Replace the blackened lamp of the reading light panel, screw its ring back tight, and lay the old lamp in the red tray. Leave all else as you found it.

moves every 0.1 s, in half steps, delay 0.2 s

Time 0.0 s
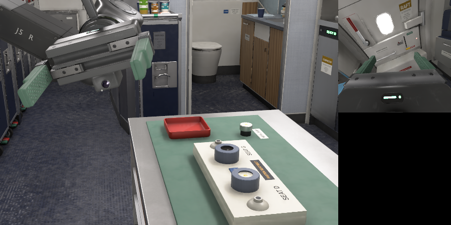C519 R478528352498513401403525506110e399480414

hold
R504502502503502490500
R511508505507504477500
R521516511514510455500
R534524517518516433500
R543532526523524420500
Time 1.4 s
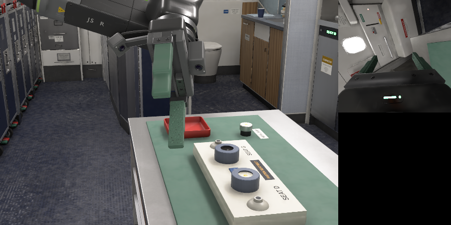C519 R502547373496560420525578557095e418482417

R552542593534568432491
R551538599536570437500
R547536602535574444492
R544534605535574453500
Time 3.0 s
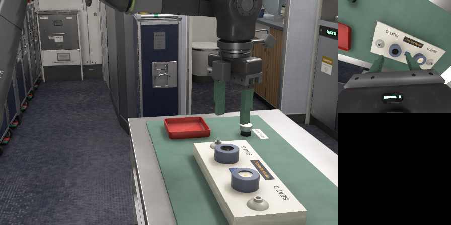C519 R534574455500600499557500418063e446494435

hold
hold
hold
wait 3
R496498498
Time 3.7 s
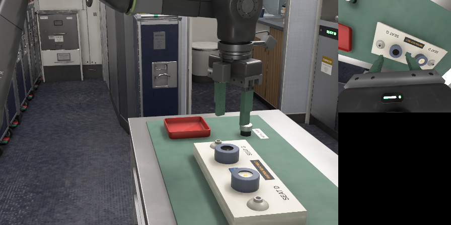C519 R534575455500600500557500418063e446494435

R495496497
hold
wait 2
R496516496500502500500
R493534492
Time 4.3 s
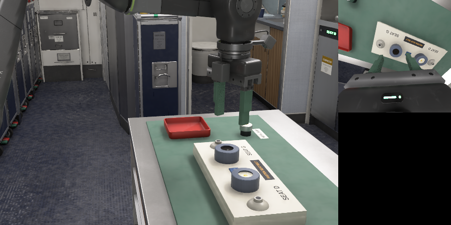C519 R533575455500600500557500418063e446494435

R490546488
R488550487
R492548489501502498500
R495544493
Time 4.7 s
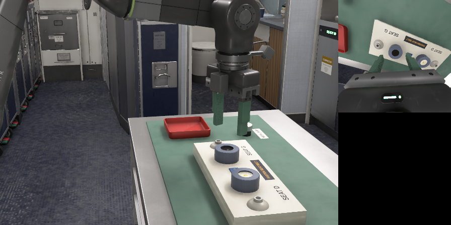C519 R532583454499600500556500417063e447495435

R496538498500500500500
R498532499
R498516499
hold
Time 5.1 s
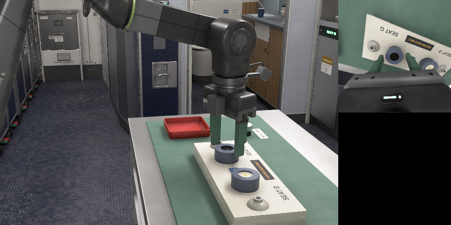C519 R531592453500600500556500417063e448496435

R496498498
R498498499500500500477
hold
hold
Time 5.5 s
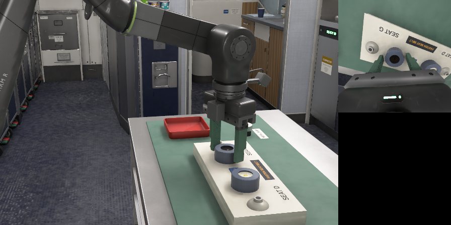C519 R531594453500600500556500417063e449496436

hold
hold
hold
R496498498500496500500
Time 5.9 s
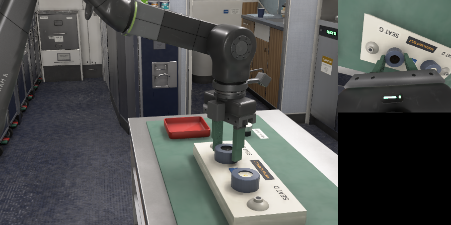C519 R532594453500600500556500417051e449496436

R496498498500478500500
R496498498500452500500
R496498498500424500500
R497498496500406500500
R497498496500398500500
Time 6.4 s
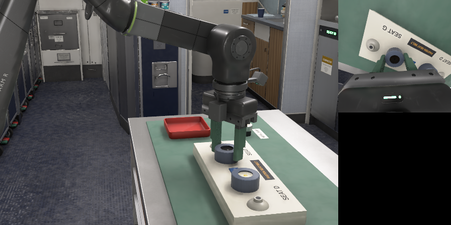C519 R532594453500600500575500434051e449496436

R496498498500398500500
R496498498500398500500
R496498498500398500500
R496498498500396500500
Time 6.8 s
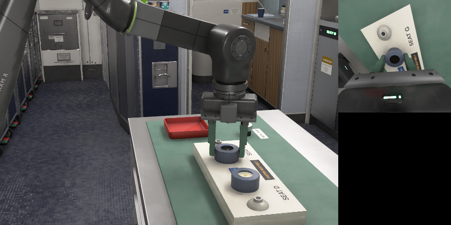C519 R532594453500600500600500494051e449496436

R496498498500396500500
R496498498500398500500
R496498498500398500500
R496498498500398500500
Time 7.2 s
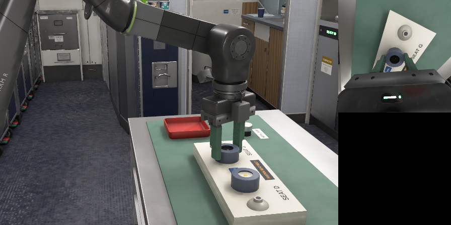C519 R532594453500600500568500573051e449496436

R496498498500398500500
R496498498500396500500
R496498498500396500500
R496498498499398502500
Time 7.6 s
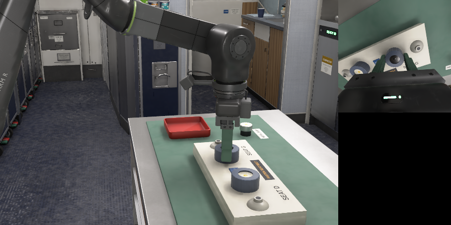C519 R532594453500600500507500600051e449496436

R496498498499398502500
R496498498500398500500
R496498498500398500500
R496498498500398500500
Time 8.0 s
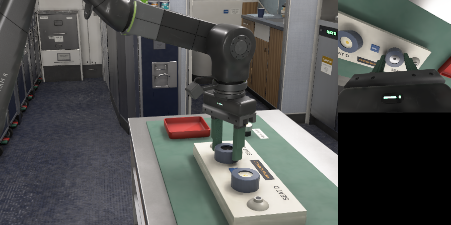C519 R532594453500600500427500568051e449496436

R496498498500398500500
R496498498499398502500
R496498498500398500500
R496498498500398500500
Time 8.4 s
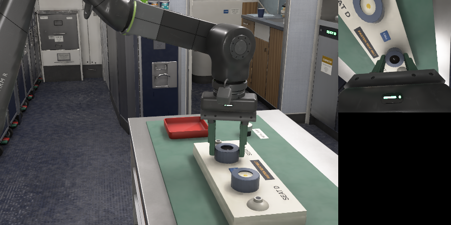C519 R532594453500600500400500497051e449496436

R496498498500398500500
R496498498500398500500
R496498498500398500500
R496498498500398500500
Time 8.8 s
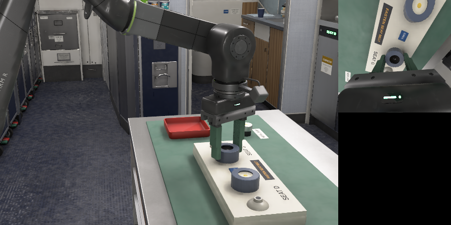C519 R532594453500600500432500427051e449496435

R497498496500402500500
R497498496500418500500
R496498498500440500511
R496500498500468500500
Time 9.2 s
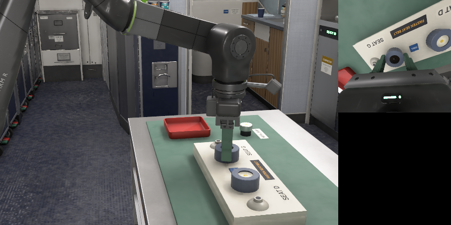C519 R532593453500600500492500400051e449496435

hold
hold
R499498497500500500500
hold
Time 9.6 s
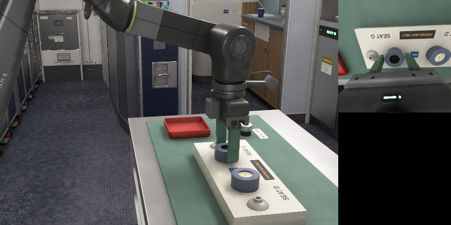C519 R531594453500600500520500402062e449496436

hold
R498498499
hold
R498498499500504500500
R498498499500524500500
R498498499500548500500
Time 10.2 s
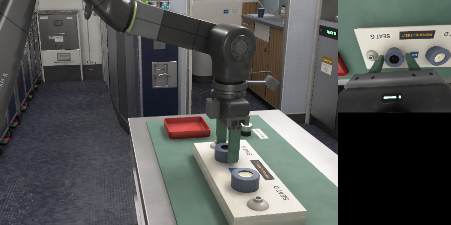C519 R531594453500600500520500402062e449496436

R496498498500572500500
R496498498500590500500
R498498499500596500500
R498498499498598499500
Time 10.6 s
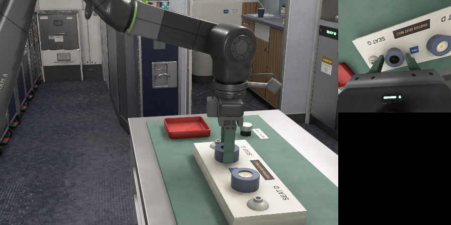C519 R531594453499600500486500401062e449496436

R498498499498598499500
R498498499500598500500
R498498499500600500500
R496498498500600500500
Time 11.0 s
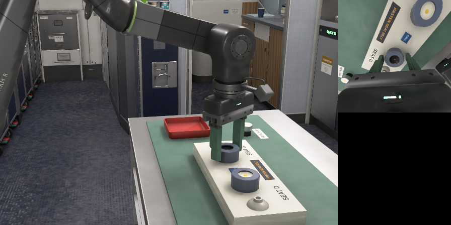C519 R531594453500600500417500444062e449496436

R496498498501598498500
R499498497500598500500
R499498497500598500500
R498500499500598500500
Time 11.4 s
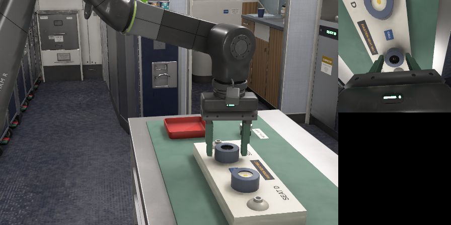C519 R531594453500600500402500517062e449496436

R496498500500600500500
R498498499500600500500
R498498499500598500500
R498498499500598500500
